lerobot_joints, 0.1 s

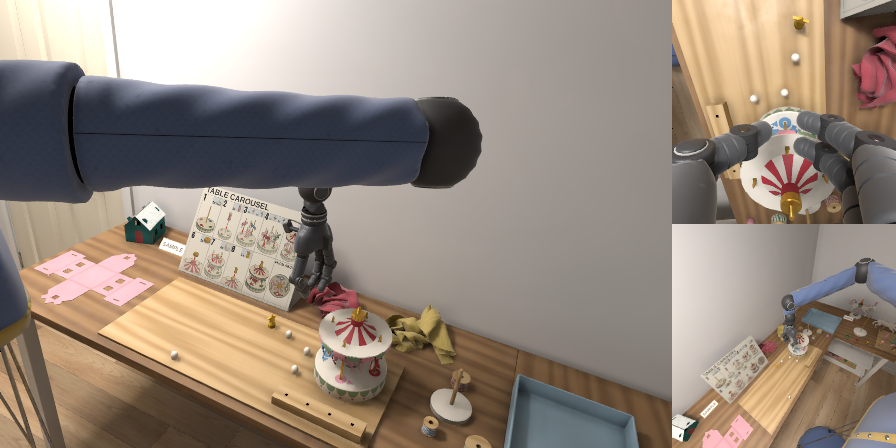R joints 91 36 -109 103 -74 -6 151, 739 -194 990, 1 -5 -100, 100 9 1, 23, tips 0 -24 176, 15 22 178, -15 21 178. Torso joints 888. Base. Camera 17 -803 1645, 71 54 -45, 65 -76 10
{"j1.pos": 90.5, "j2.pos": 35.8, "j3.pos": -108.7, "j4.pos": 102.6, "j5.pos": -74.3, "j6.pos": -5.6, "j7.pos": 151.4, "grip.pos": 15, "thumb_x.pos": 0.0, "thumb_y.pos": -24.0, "thumb_z.pos": 176.1, "index_x.pos": 15.2, "index_y.pos": 22.3, "index_z.pos": 177.7, "middle_x.pos": -15.2, "middle_y.pos": 21.4, "middle_z.pos": 177.7, "t1.pos": 888.1, "forward.pos": 0.0, "left.pos": 0.0, "turn_left.pos": 0.0}

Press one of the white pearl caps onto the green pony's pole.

{"j1.pos": 86.3, "j2.pos": 33.6, "j3.pos": -111.8, "j4.pos": 99.1, "j5.pos": -69.7, "j6.pos": -9.3, "j7.pos": 139.1, "grip.pos": 16, "thumb_x.pos": 0.0, "thumb_y.pos": -24.5, "thumb_z.pos": 176.8, "index_x.pos": 15.2, "index_y.pos": 22.7, "index_z.pos": 178.0, "middle_x.pos": -15.2, "middle_y.pos": 22.0, "middle_z.pos": 178.0, "t1.pos": 896.7, "forward.pos": 0.0, "left.pos": 0.0, "turn_left.pos": 0.0}
